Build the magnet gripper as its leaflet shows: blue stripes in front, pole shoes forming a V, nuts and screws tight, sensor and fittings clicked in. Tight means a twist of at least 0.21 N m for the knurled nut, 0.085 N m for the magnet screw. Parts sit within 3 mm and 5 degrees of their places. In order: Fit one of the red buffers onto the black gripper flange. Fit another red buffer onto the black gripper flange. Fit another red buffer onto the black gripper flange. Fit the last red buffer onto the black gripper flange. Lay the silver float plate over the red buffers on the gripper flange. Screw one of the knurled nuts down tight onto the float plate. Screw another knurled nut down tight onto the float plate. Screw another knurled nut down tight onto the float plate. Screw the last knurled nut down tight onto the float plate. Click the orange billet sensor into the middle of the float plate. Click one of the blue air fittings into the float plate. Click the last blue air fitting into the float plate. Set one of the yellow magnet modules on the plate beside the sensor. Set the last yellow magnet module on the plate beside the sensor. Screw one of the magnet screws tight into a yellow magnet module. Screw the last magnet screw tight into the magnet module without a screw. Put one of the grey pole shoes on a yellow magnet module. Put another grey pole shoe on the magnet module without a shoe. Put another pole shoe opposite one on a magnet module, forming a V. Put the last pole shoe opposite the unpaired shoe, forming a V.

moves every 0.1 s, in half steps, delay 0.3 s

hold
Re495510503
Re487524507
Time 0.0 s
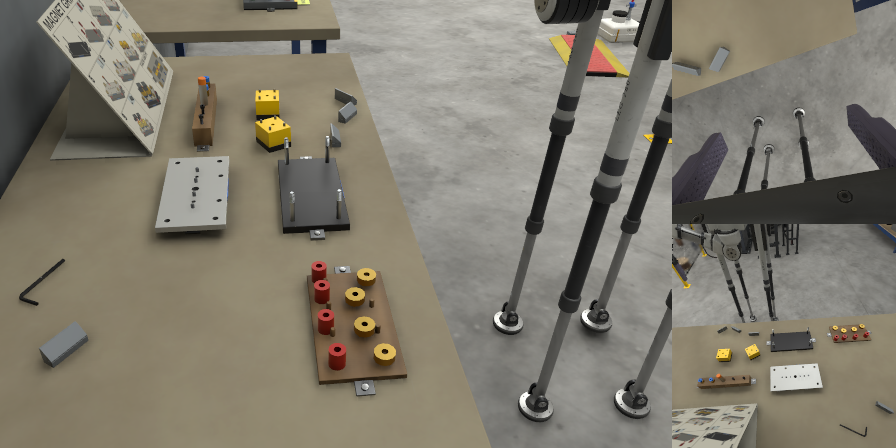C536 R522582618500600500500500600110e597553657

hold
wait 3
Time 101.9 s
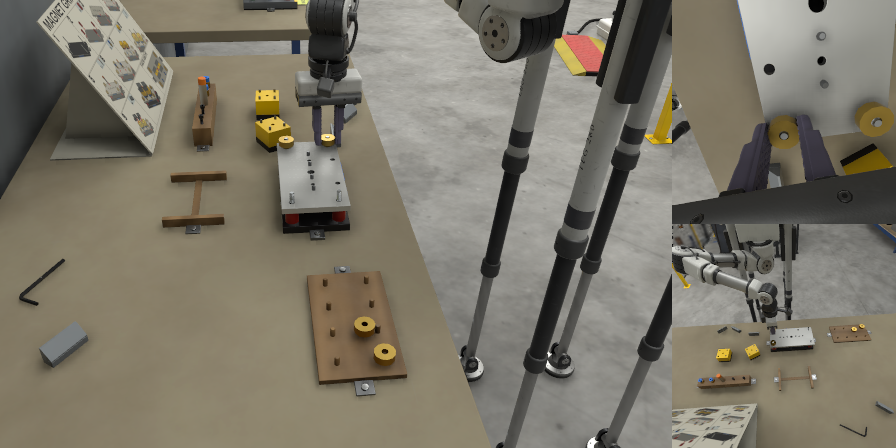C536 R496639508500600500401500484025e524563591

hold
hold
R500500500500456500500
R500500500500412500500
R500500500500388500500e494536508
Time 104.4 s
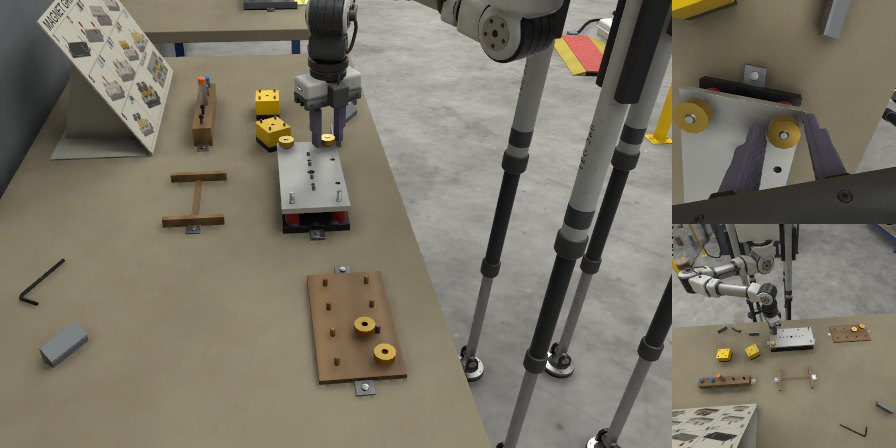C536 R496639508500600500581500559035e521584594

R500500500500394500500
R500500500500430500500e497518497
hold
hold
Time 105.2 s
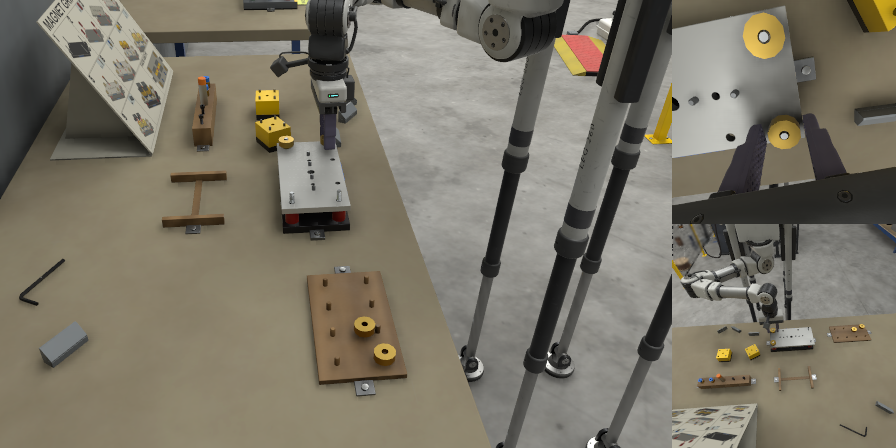C536 R496639508500600500484500599035e521589594

hold
hold
R500500500500508500500
R500500500500546500500
R500500500500588500500
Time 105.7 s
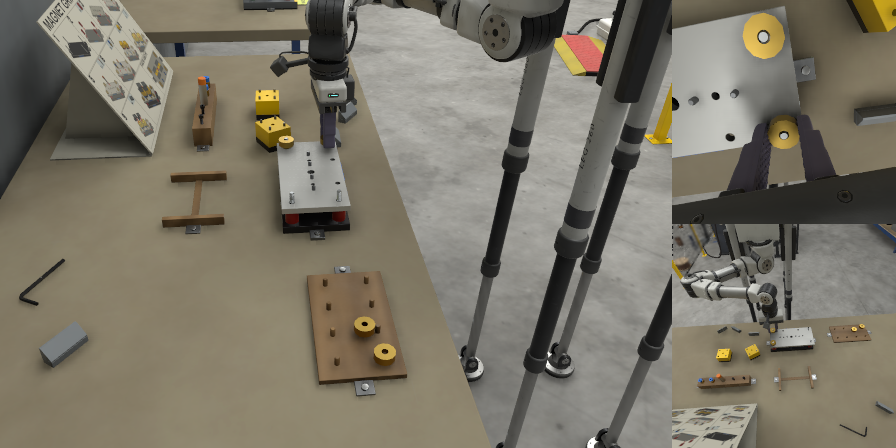C536 R496639508500600500484500599025e521589594

R500500500500612500500
R500500500500616500500
R500500500500618500500
R500500500500618500500
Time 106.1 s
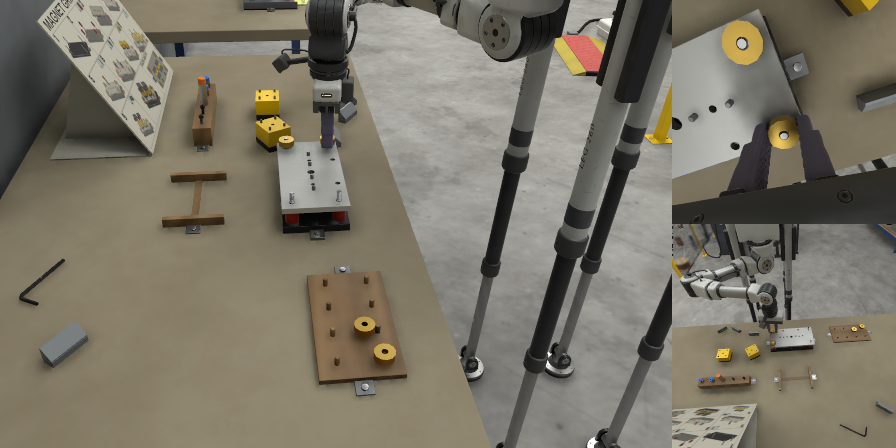C536 R496639508500600500514500599025e521587594

R500500500500618500500
R500500500500618500500
R500500500500618500500e501488498
R500500500500618500500
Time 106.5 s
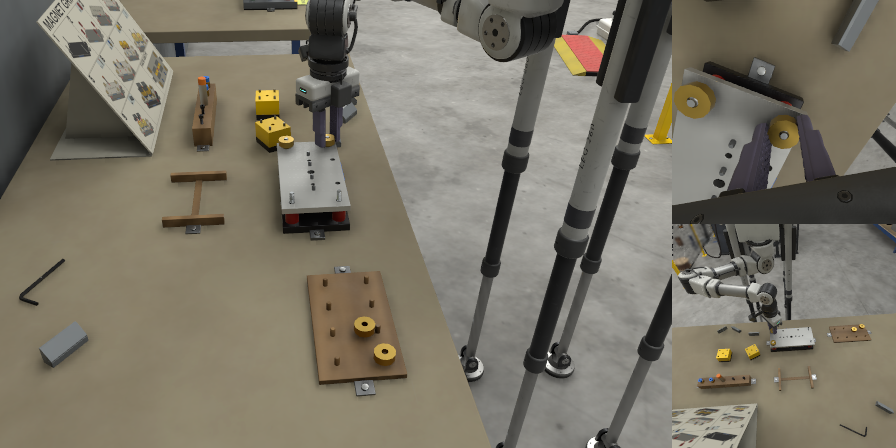C536 R496639508500600500581500558025e521584594

R500500500500616500500
R500502500500616500500
R500502500500618500500
R500502500500618500500
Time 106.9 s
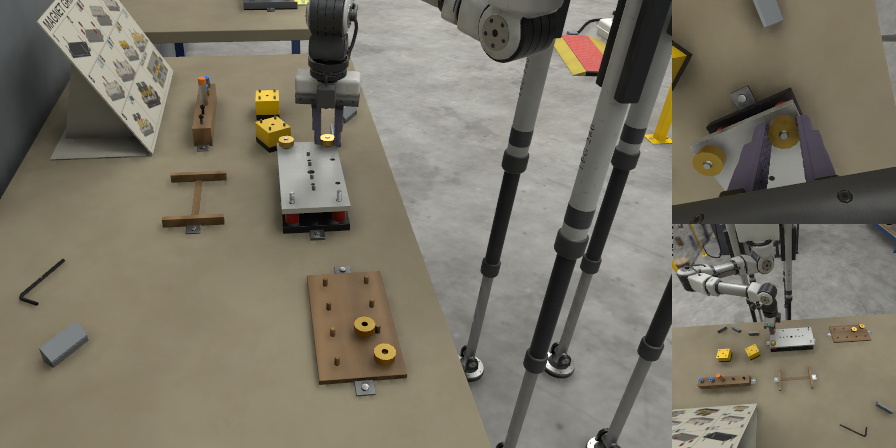C536 R496639508500600500598500481025e522581594

R500502500500618500500
R500502500500618500500e501484496
R500502500500618500500
R500502500498618499500
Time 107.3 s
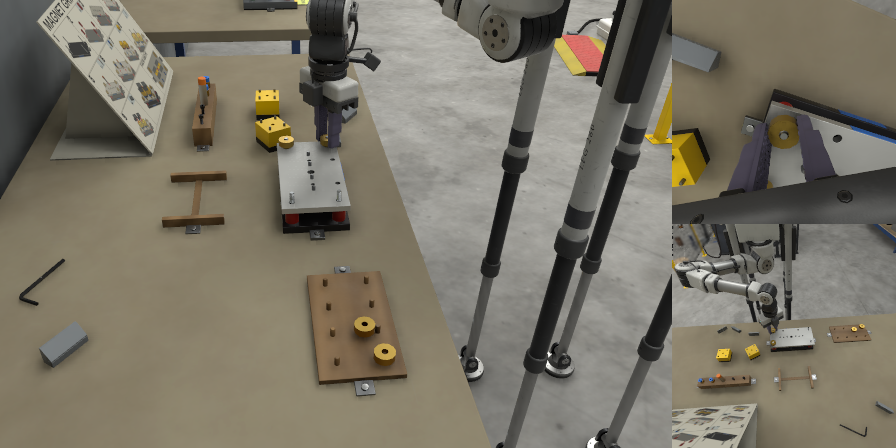C536 R496639508500600500562500421025e522576594

R500502500498618499500
R500502500500618500500
R500502500500618500500
R500502500500610500500e504480495
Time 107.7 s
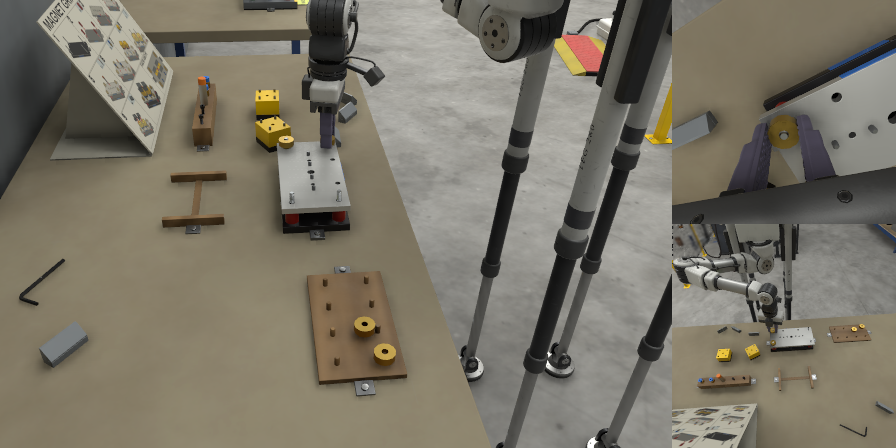C536 R496640508500600500475500403025e523572593

R500502500500572500500
hold
R500502500500506500500
hold
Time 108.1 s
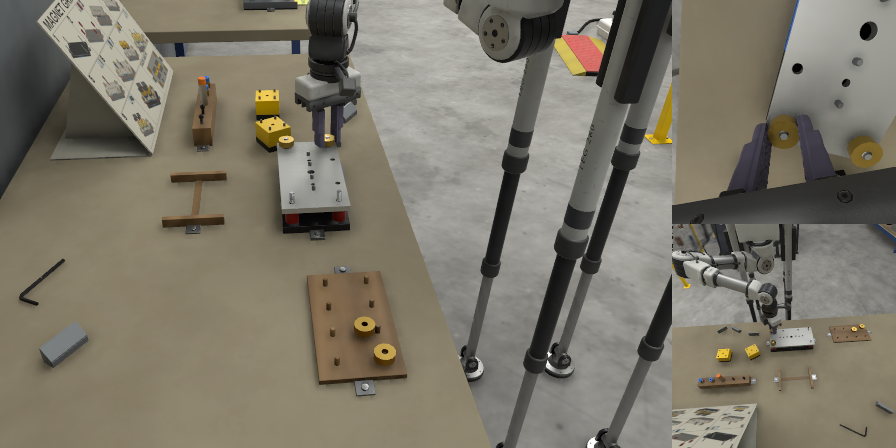C536 R496640508500600500413500450025e524566592

hold
R500502500500516500500
R500502500500530500500
R500502500500524500500
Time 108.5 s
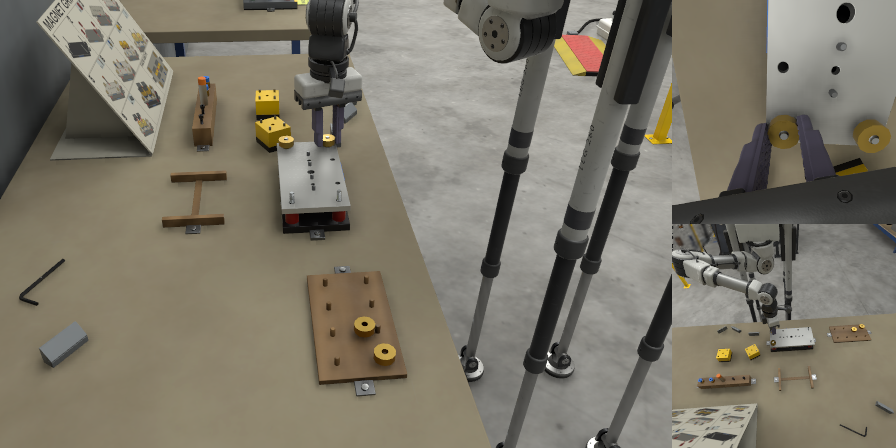C536 R496640508500600500408500462025e524566592

hold
R500502500500504500500
hold
hold
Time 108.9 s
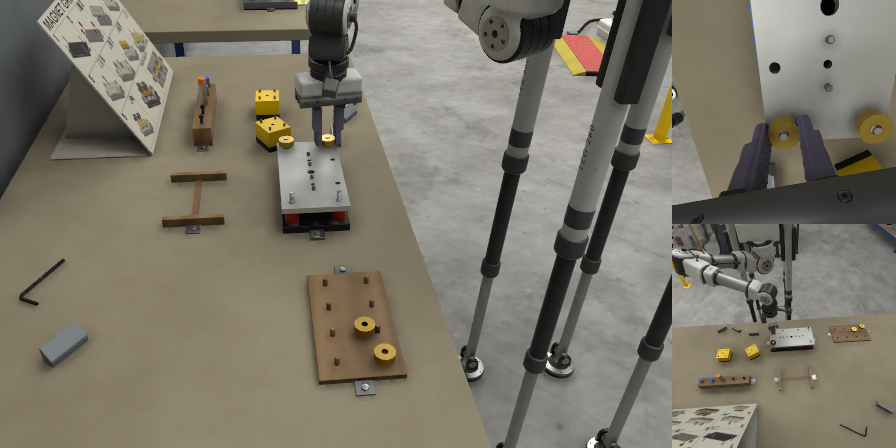C536 R496640508500600500403500474025e524565592

R500502500500502500511
hold
hold
hold
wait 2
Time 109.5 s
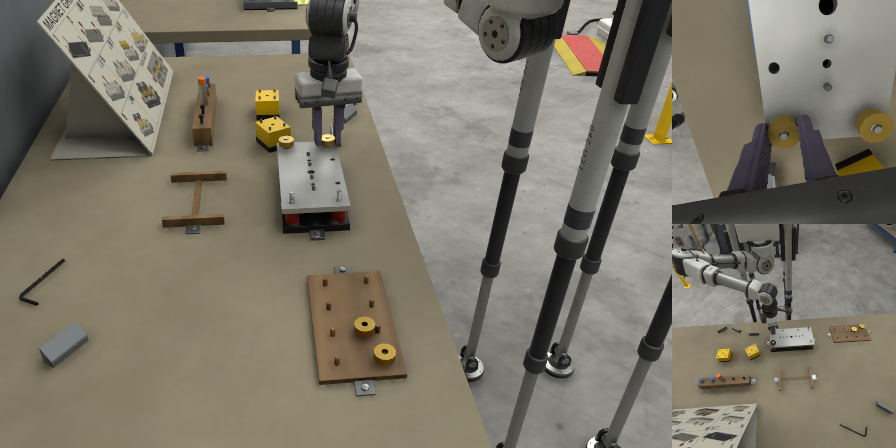C536 R496640508500600500403500475025e524564592

hold
hold
R500482497500498500504
R501466493500496500500
R503460474500488500500
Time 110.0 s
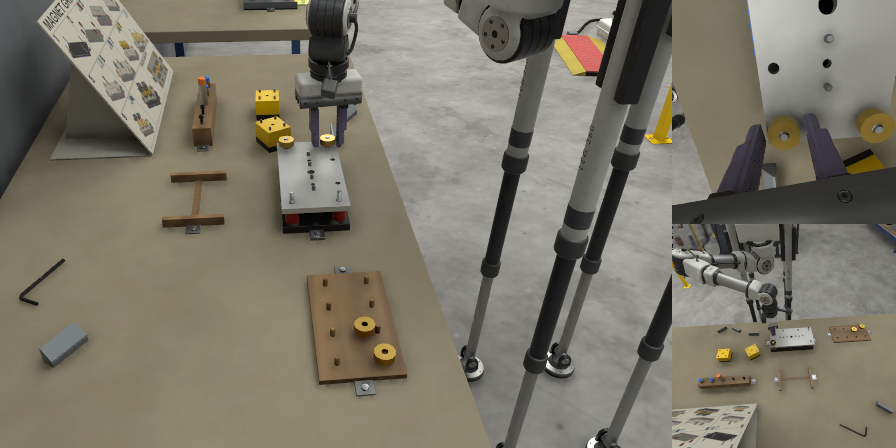C536 R496640508500600500403500476036e524565592

R506470451500474500500
R508480429500446500500
R511488416500420500500
R512494412500404500500
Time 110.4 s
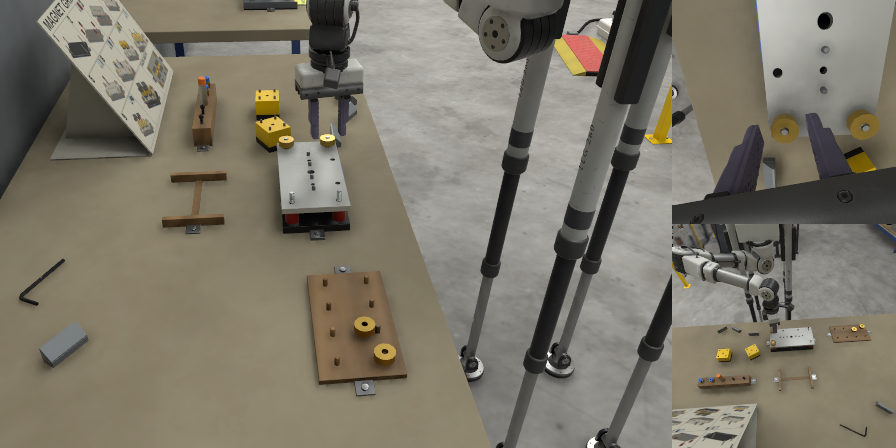C536 R497635506500600500404500473040e524562590

R509498412500400500500e433528428
R509500415500398500500e438532424
R509500415498398499500
R511500414500398500500
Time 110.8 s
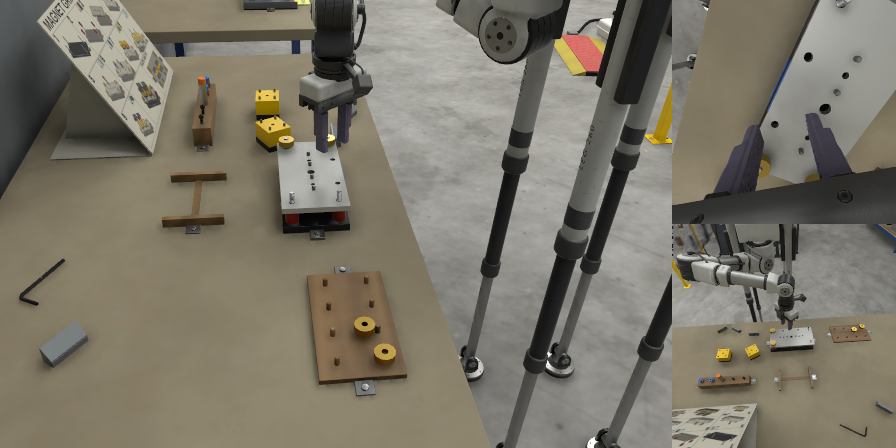C536 R499631488500600500435500424040e512563578

R511498414500400500500
R511500414500400500500
R509500415497400500500
R509500415497398500500
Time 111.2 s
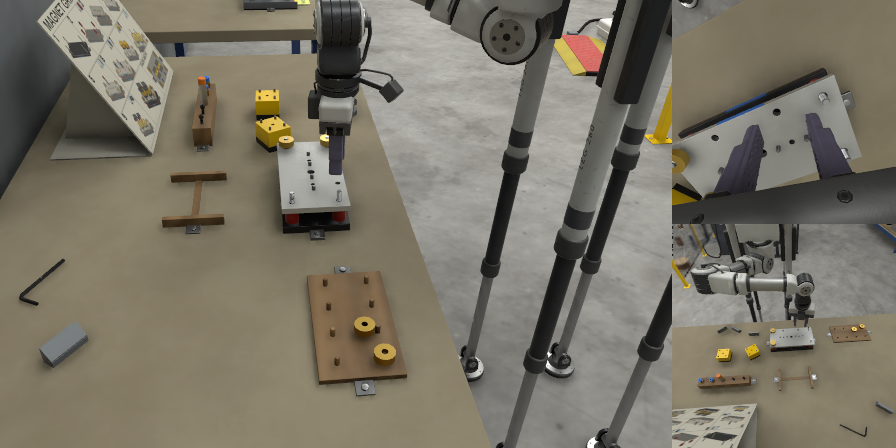C536 R500631473500600500491500400040e500569563

R509500415499398502500
R511500414500398500500
R511500414500398500500
R511500414499398502500
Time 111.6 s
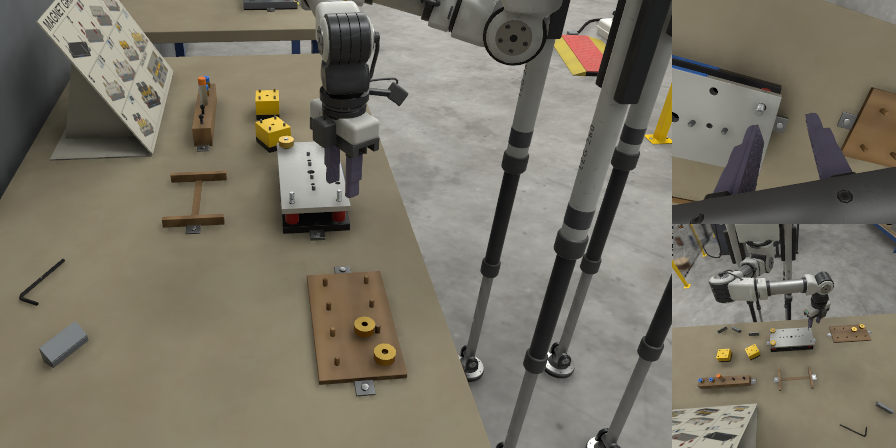C536 R502631454500600500564500423040e494572545

R511500414497398500500
R512500415498398499500
R509500415500398500500
R509502415499398502500
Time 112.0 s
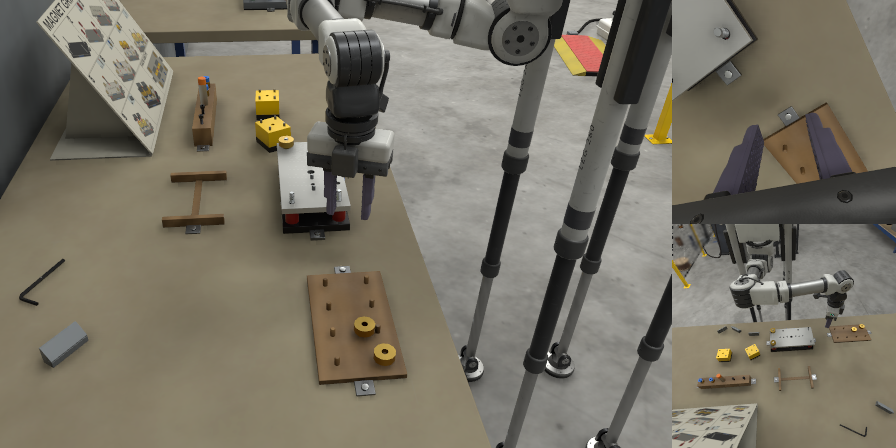C536 R504631436500600501599500484040e491575527

R509506415497400500500
R512512415497400500500
R511516416499402502500
R510528421499416502500
